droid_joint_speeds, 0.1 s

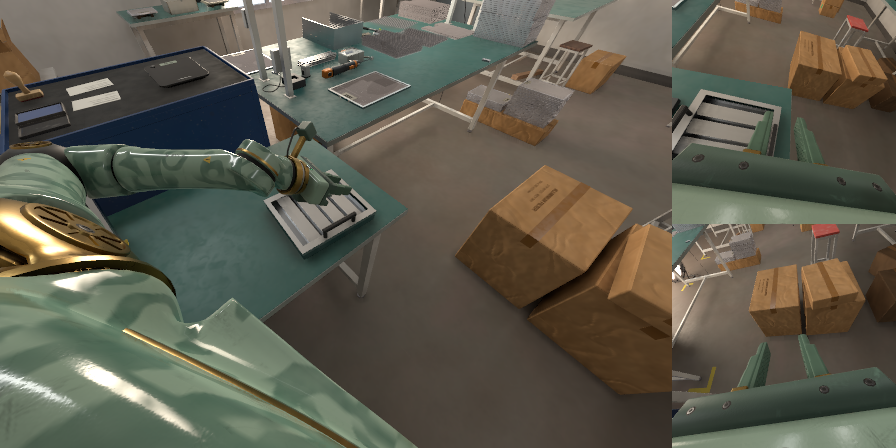R joints 28 59 -23 131 48 -91 -97, 527 -338 228, 81 -13 -58, -16 -99 0, 40. L joints 27 75 -36 136 45 -54 -116, 480 266 200, 76 -28 -59, -34 -94 2, 30. Torso joints 296. Base. Head 35 52. Camera 144 43 575, 50 35 -79, 57 -82 0

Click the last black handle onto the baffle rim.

done
